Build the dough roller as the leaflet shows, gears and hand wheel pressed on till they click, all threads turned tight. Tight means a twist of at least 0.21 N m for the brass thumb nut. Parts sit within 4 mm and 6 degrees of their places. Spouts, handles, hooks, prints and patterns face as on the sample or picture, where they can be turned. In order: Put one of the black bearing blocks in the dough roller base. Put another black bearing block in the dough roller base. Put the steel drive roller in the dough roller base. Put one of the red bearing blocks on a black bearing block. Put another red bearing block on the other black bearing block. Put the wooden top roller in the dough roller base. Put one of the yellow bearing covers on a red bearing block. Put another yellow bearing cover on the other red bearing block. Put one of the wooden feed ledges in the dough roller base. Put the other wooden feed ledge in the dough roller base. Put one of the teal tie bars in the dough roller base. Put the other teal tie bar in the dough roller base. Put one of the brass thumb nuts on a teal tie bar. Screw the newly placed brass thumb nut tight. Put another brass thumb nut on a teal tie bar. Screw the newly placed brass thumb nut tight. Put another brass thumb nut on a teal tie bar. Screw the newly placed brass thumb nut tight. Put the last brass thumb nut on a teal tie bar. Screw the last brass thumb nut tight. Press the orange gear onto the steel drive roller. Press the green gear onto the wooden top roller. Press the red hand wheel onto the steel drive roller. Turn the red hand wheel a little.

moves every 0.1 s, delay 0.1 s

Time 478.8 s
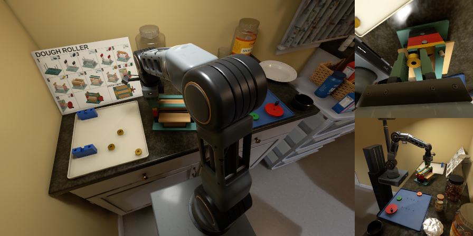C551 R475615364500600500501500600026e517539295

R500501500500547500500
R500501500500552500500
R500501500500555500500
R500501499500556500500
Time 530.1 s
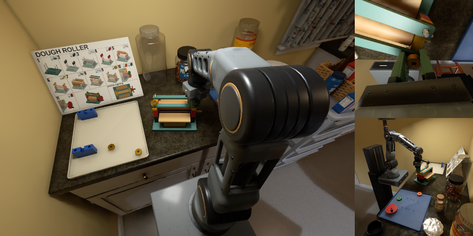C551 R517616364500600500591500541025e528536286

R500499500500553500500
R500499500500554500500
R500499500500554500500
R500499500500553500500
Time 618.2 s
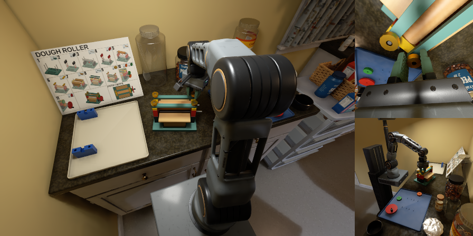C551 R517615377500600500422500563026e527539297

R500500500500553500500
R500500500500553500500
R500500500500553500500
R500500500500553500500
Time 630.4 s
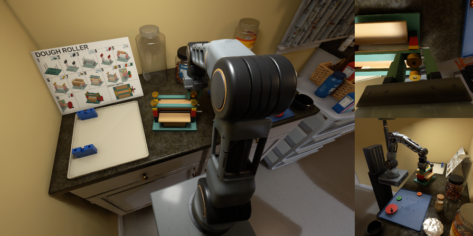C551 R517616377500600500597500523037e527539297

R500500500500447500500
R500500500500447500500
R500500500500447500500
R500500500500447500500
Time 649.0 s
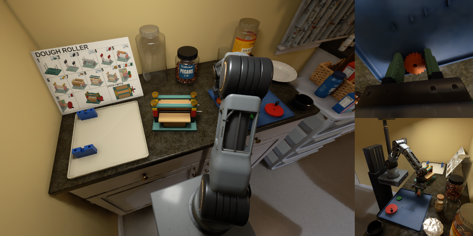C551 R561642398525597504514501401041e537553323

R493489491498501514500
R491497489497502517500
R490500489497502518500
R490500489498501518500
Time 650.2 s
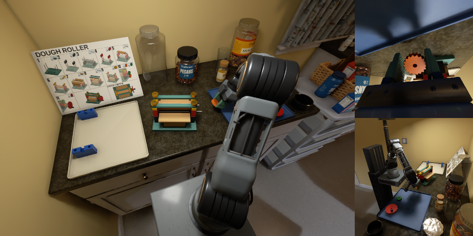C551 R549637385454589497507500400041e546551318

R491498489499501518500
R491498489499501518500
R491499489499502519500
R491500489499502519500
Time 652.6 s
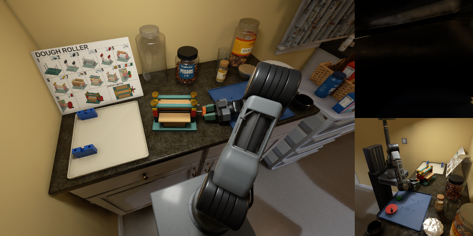C551 R531638370403526500500500400041e556559324

R494500500
R494500500
R494500500
R494500500
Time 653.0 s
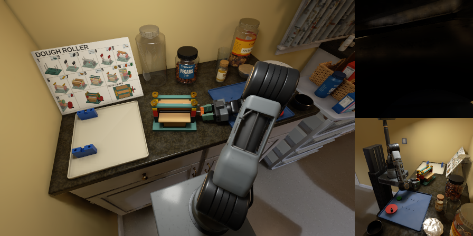C551 R528638370403526500500501400041e554559324

R494500500
R495500500
R495500500
R494500500
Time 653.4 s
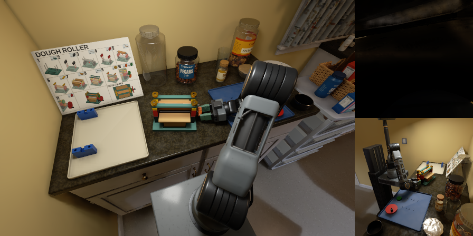C551 R526639370403526500500501400041e553559324

R494500500
R494500500
R495500500
R495500500
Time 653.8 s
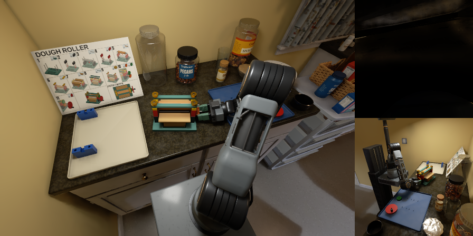C551 R523639370403526500500501400041e552558324

R495500500
R496500500
R497500500499500500500
hold
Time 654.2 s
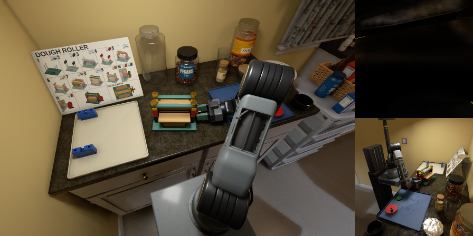C551 R522638370403526500500501400041e551558324

hold
R501500500
R504500500
R504500500
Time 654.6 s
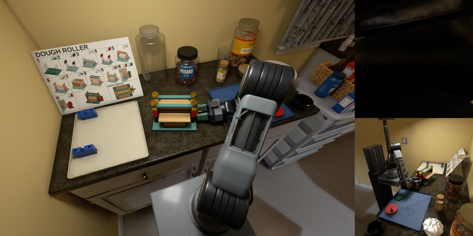C551 R523638370403526500500500400041e552558324

R503500500
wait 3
R501500500500500500512
hold
hold
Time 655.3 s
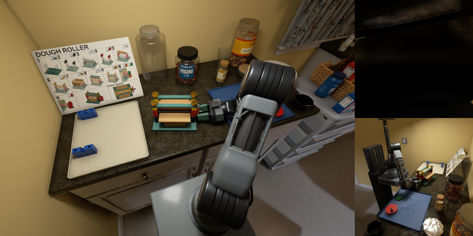C551 R523638370403526500500500400041e552558324

hold
hold
hold
R507498500
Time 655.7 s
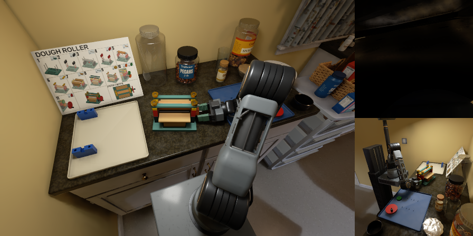C551 R523638370403526500500500400053e552558324

R515497500500500499500
R524496500500500496500
R528495501500501492500
R529494501500501487500
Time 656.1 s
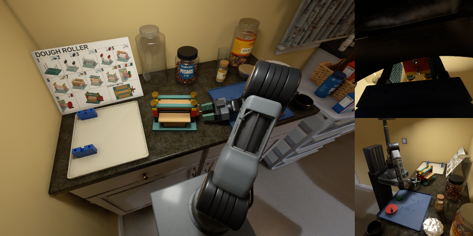C551 R531637370405530500500500400053e554558323

R527494501500501483503
R525495501500500482500
R526496500500500482500
R526498500500501482500
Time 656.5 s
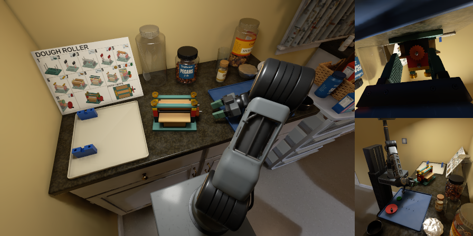C551 R543635371415552501499500400053e555553317

R526498501500501481500
R526499501500501481500
R527500501499501482500
R527500501499501482500
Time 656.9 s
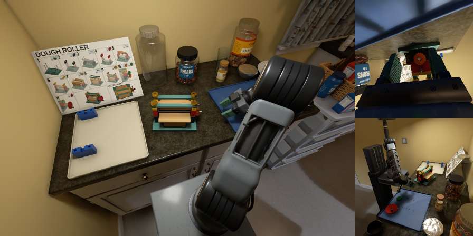C551 R554634371432573502497500400056e553549312

R527500501499500481500
R527500500499500481500
R527500500499501482500
R527500501500501482500
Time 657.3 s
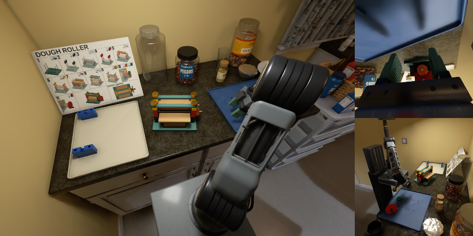C551 R566634371455589502496500400056e551547309

R527499501500500481500
R527499500499500481500
R528499500499501482500
R528498500499501482500
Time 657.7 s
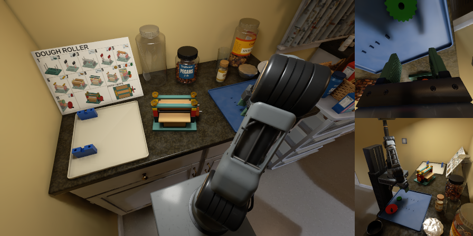C551 R578634372480598501495500400056e550546307

R528497500499501482500
R527496501499501481500
R527496501499501482500
R525496501499501483500
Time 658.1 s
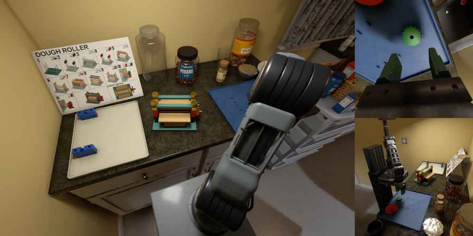C551 R590632372508600500494501400056e549545306

R521498500499500486500
R513503500499500491500
R507509500499500495500
hold
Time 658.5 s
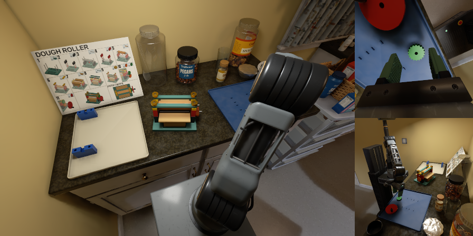C551 R598633372525597499493500400056e549546308

hold
R499500499
hold
R500501500
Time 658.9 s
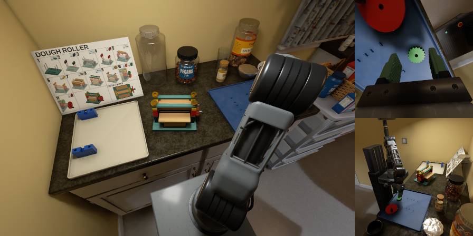C551 R598634372526597498493500400056e549546308

R500506499
R500512499500501500500
R500519499
R500523499
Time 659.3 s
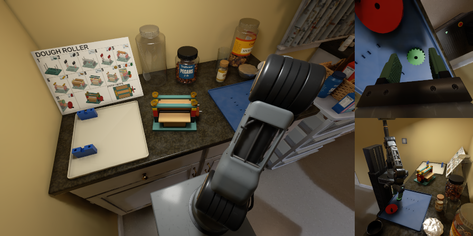C551 R598638372526597498492500400056e550547309

R500520499
R500514500
R500507500
hold
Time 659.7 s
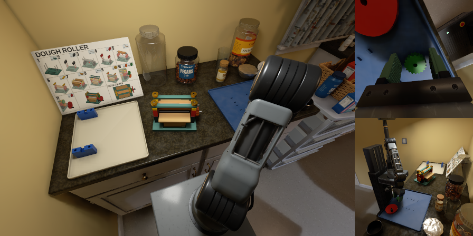C551 R598645371526597498492500400056e551549312

hold
R500500500500500500460
R500500500500500500460
R500500500500500500460
hold
R500499500500500500460
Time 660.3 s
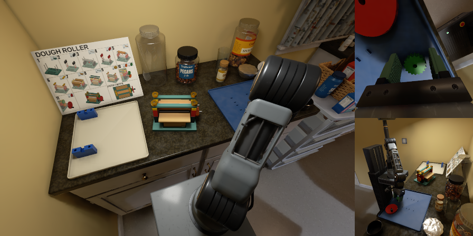C551 R598646371526597498492500400052e552549312

R500499500500500500460
R500500500500500500490
R500500500500500500490
R500500500500500500490
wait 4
R499493501
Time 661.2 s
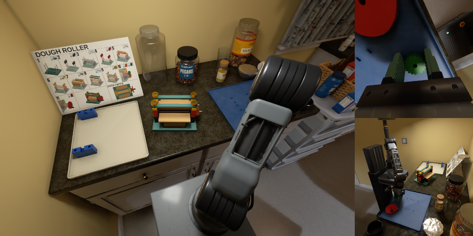C551 R598645371526597498492500400040e552549312

R497487501500500502500
R490486500501500507500
R483489499501500512500
R478493499501499515500
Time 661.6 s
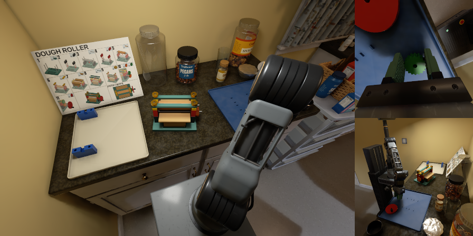C551 R596641372521598499492500400040e551548310

R475496500501499517500
R473497500501499518500
R473497500501499519500
R474496500501499519500
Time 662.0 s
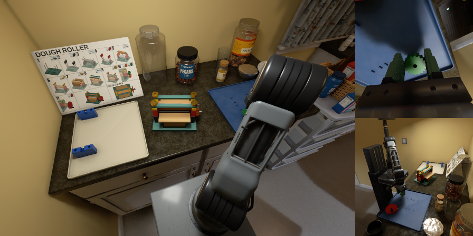C551 R584639371494600501494500400040e550547308

R474496500501499519500
R474496500501499518500
R474496500501499518500
R474495500501500519500
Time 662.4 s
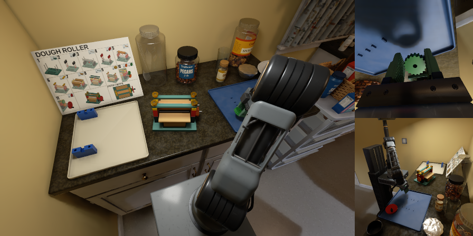C551 R574637371470595502495500400040e551547309

R474495500501500519500
R474495499500499518500
R474495499500499518500
R474494500501499519500
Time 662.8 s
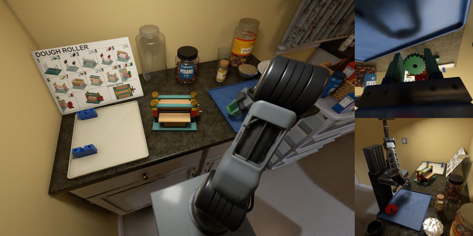C551 R563635371446584502496500400040e553548310

R475494500501499519500
R475494499500499519500
R475494499500499518500
R475494500501499518500
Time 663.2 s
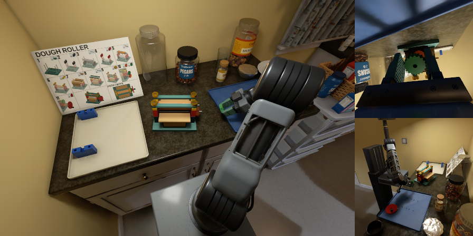C551 R552633371425566502498500400040e554550312

R475494500500499518500
R476493499500499519500
R477493499500499518500
R478494500500500515500
